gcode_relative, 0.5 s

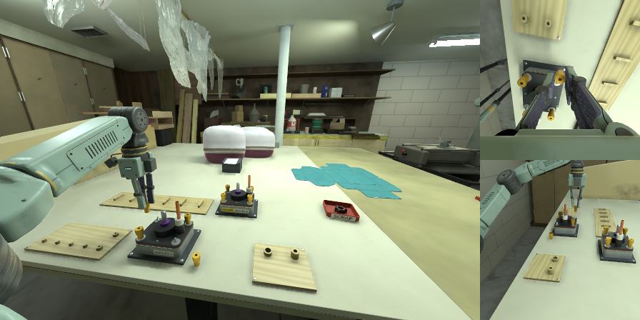R 768 77 116, 1 0 -100, 94 -35 1, 18. Base. Camera 242 -35 378, 89 -36 -28, -37 -93 0

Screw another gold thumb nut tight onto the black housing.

G91 G1 X-17.0 Y-24.9 Z-1.7 A0.0 B0.2 C43.8 S12.5
